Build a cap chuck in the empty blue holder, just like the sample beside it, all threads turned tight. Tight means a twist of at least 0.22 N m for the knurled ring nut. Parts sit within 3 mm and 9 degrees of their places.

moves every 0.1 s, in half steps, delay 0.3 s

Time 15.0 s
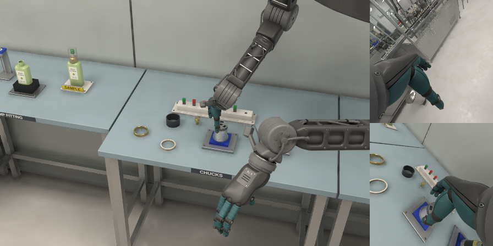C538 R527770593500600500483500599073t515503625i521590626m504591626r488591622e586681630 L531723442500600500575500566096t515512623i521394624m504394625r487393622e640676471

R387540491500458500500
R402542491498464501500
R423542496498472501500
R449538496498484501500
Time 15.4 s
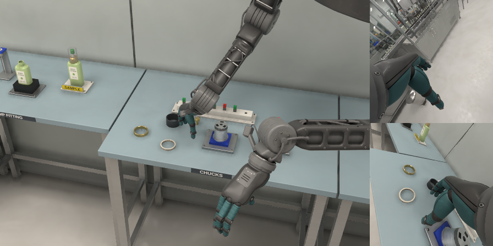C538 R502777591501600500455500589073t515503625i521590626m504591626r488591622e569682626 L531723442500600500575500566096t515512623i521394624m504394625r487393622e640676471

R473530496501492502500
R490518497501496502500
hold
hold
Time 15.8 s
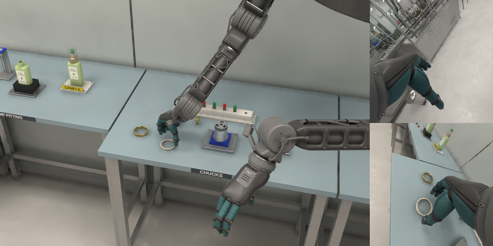C538 R487785590501600500440500580073t515503625i521590626m504591626r488591622e557682619 L531723442500600500575500566096t515512623i521394624m504394625r487393622e640676471

hold
R500512500
R499524503
R500526500
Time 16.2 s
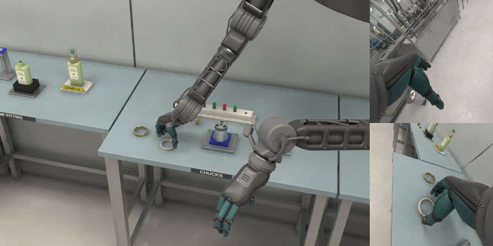C538 R486787590500600500439500579073t515503625i521590626m504591626r488591622e556682617 L531723442500600500575500566096t515512623i521394624m504394625r487393622e640676471

R500520500
hold
hold
Rm501500500
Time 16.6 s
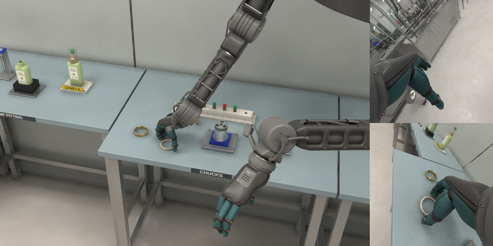C538 R486791590500600500439500579073t515503625i521590626m504591626r488591622e555683613 L531723442500600500575500566096t515512623i521394624m504394625r487393622e640676471

hold
R500502500
R500502500
Rt500504500i500496500m500495500r500496500
hold
Rt500504500i500496500r500495500
Rt500504500i500496500m500495500r500495500
Rt500504500i500496500m500495500r500495500
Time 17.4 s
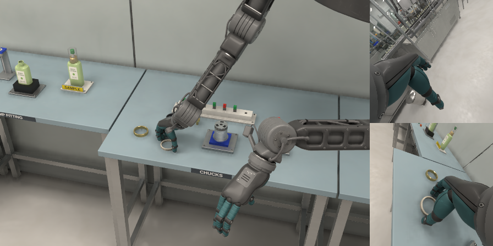C538 R486792590500600500439499579071t515504625i521589626m504590625r488590622e555683612 L531723442500600500575500566096t515512623i521394624m504394625r487393622e640676471

Rt500504500i500496500m500495500r500495500
Rt500504500i500496500m500495500r500495500
Rt500504500i500496500m500495500r500495500
Rt500504500i500495500m500495500r500495500
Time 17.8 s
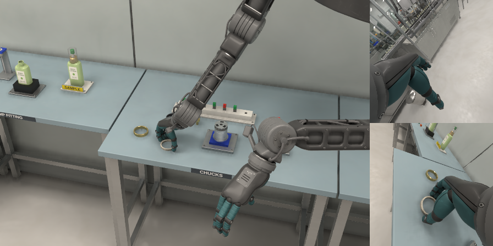C538 R486792590500600500439500579062t515507624i521585626m504584625r488584622e555683612 L531723442500600500575500566096t515512623i521394624m504394625r487393622e640676471

Rt501500500m499500500r500495500
Ri500495500m500501500r500495500
Ri500495500r500495500
Ri500495500r500495500
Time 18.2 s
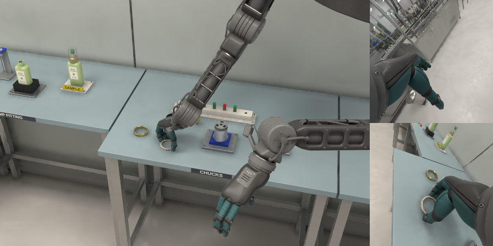C538 R486792590500600500439500579056t515510624i521581626m504579625r488578622e555683612 L531723442500600500575500566096t515512623i521394624m504394625r487393622e640676471

Rt500504500i500499500m500499500r500501500
Rt500511499i500496499m500497499
Rt500518498i500492498m500495499
R503492501499498498500t501518498i500490498m500495499e498496516
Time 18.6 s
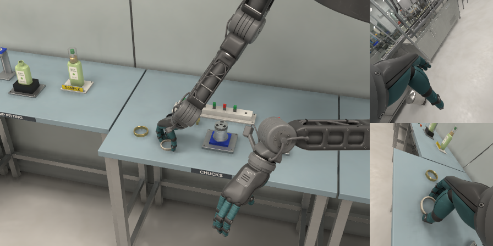C538 R486792590499600500439499579055t515509624i521578626m504580625r488571622e555683612 L531723442500600500575500566096t515512623i521394624m504394625r487393622e640676471

R504476500t501518498i500488499m500493499r500498500
R521456505497492499500
R551440504497484497500
R582432511496476495500t501518498
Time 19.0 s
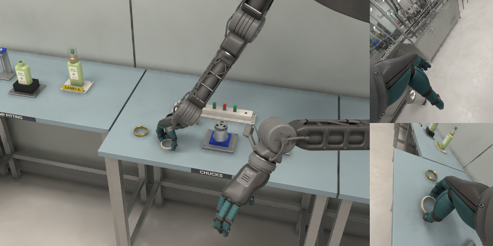C538 R486791590500600500438500579052t515512624i521578625m504579625r488574622e555682613 L531723442500600500575500566096t515512623i521394624m504394625r487393622e640676471

R601432510493470494500
R614440511493466492500e546446613
R620448511492464490500e536438602
R614458511494466491500e530442583
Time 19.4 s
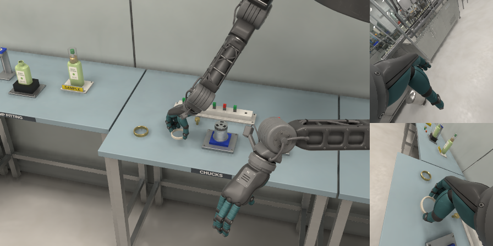C538 R499778591503600498428504570051t515512624i521578626m504579625r488572622e563679631 L531723442500600500575500566096t515512623i521394624m504394625r487393622e640676471

R604470509495474493500e528452560
R582488507496482495500
R555504504499488496500
R529510504
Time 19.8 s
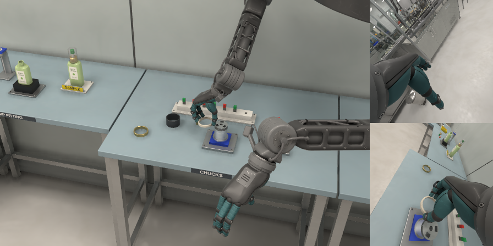C538 R524767594509599495414511550051t515512624i521578626m504579625r488572622e571667652 L531723442500600500575500566096t515512623i521394624m504394625r487393622e640676471

R511508500499498498500
hold
hold
hold
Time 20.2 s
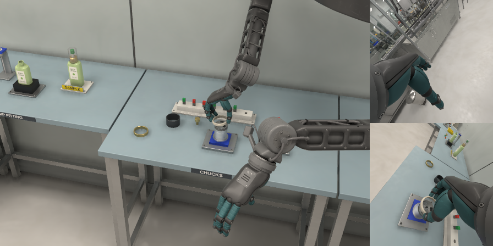C538 R535768595512599494411513543051t515512624i521578626m504579625r488572622e575663657 L531723442500600500575500566096t515512623i521394624m504394625r487393622e640676471

R500506500498500501500
R502512499494500502500
R506514498
R507512497
R507512495503500507500
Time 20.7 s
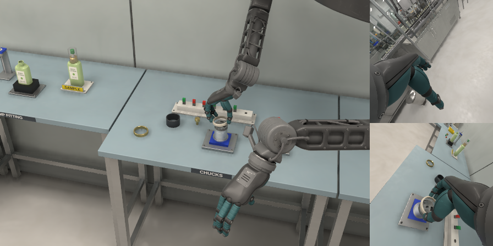C538 R535768594512599494411514543051t515512624i521578626m504579625r488572622e575663657 L531723442500600500575500566096t515512623i521394624m504394625r487393622e640676471

R506512498508500514500
R506508498506500510500
hold
hold
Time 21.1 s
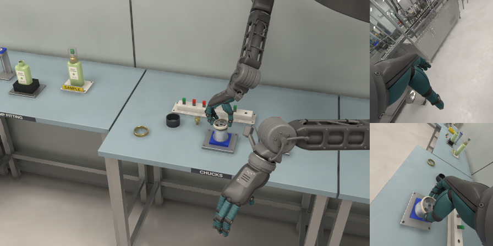C538 R535771594509599492410512543051t515512624i521578626m504579625r488572622e577665656 L530723442500600500575500566096t515512623i521394624m504394625r487393622e640676471

hold
R500508500502500506500
R500516500504500511500
R504528499
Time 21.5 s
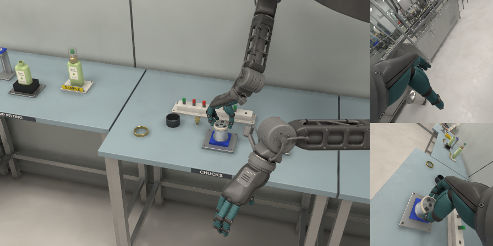C538 R536772594505600495410506543051t515512624i521578626m504579625r488572622e579666654 L531723442500600500575500566096t515512623i521394624m504394625r487393622e640676471

R500534500501500504500
R500538500t502518498i499488498m501493499
R500538500e496516478
R500530500e493512483
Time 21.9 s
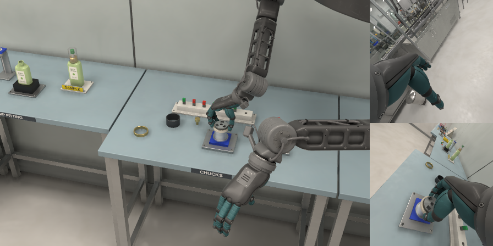C538 R536775594500600497410501543051t515512624i521578626m504579625r488572622e581669651 L531723442500600500575500566096t515512623i521394624m504394625r487393622e640676471

R500520500e497510488
Re500506494
R500502500
hold
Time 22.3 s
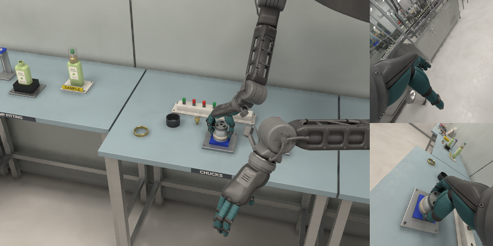C538 R536783594499600497410500543051t516512624i521578626m504579625r488572622e581672647 L531723442500600500575500566096t515512623i521394624m504394625r487393622e640676471

hold
Rt501509499i499494499m500497499
Rt500501500i500500501m500499500
R500500500t500498500i500502500m500502500r500502500
R500496500t500496500i500504500m500504500r500505500
R500488500t500491500i500512499m500511500r500517500
R500476500t499491500i500512500m500511500r500517500
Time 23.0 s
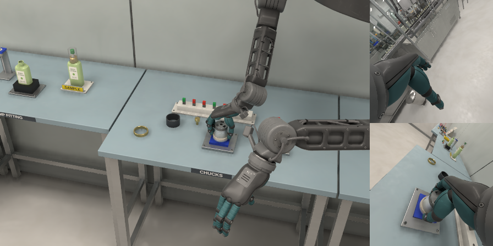C538 R536784594499600497410500543053t516510624i521578626m504579625r488572622e581673646 L531723442500600500575500566096t515512623i521394624m504394625r487393622e640676471

R500452500t499496500i500508500m500507500
R497434503i500502500
R485436510e487468537
R466450522t500501500e475470535
